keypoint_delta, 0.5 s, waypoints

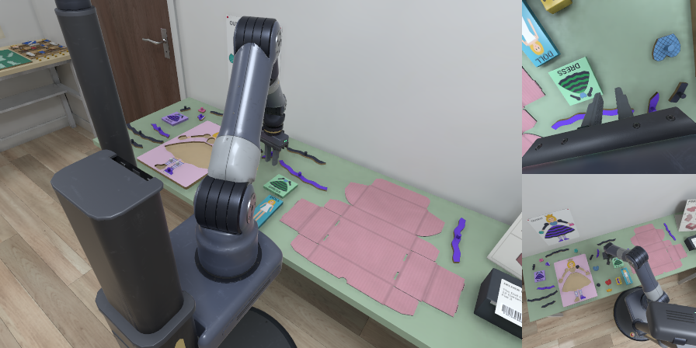R 53 687 966, 0 100 0, -71 0 70, 24. Base. Camera 763, 1 61 79, 100 -2 0

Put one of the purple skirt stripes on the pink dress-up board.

R598512498499500500502500502
